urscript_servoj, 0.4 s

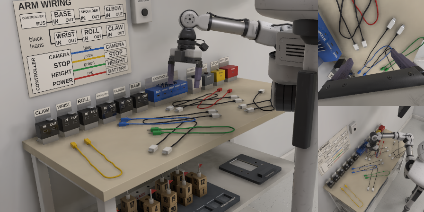R joints 64 102 -72 109 116 -95 -46, 675 -15 114, -2 20 -98, -100 -10 0, 110. Torso joints 437. Base. Camera -255 920 460, 72 -63 -31, -67 -74 -6
servoj([1.1136, 1.7848, -1.2581, 1.8969, 2.0282, -1.6546, -0.7943])
rq_move(0)
set_torso([0.437])
set_base([0.000, 0.000, 0.0000])

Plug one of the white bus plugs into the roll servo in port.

servoj([1.1071, 1.7698, -1.2744, 1.8934, 2.0079, -1.6476, -0.7998])
rq_move(93)
set_base([0.000, 0.000, -0.0001])
